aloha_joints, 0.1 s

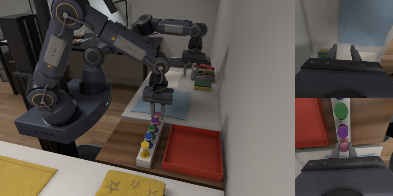R joints -30 39 -20 91 -8 57 109, 493 -108 71, 0 0 -100, -100 0 0, 27. L joints 20 54 52 58 -54 93 -67, 592 222 119, -6 -7 -100, -100 0 6, 44. Torso joints 431. Base. Camera 623 -733 529, -23 83 -51, 97 26 -1
[0.356, 0.943, 0.916, 1.018, -0.941, 1.624, -1.161, 0.40, -0.531, 0.678, -0.355, 1.591, -0.147, 0.992, 1.894, 0.24, 0.431, 0.000, 0.000, 0.000]

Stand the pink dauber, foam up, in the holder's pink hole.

[0.356, 0.943, 0.916, 1.018, -0.941, 1.624, -1.161, 0.40, -0.532, 0.678, -0.357, 1.591, -0.149, 0.992, 1.896, 0.45, 0.431, 0.000, 0.000, 0.000]
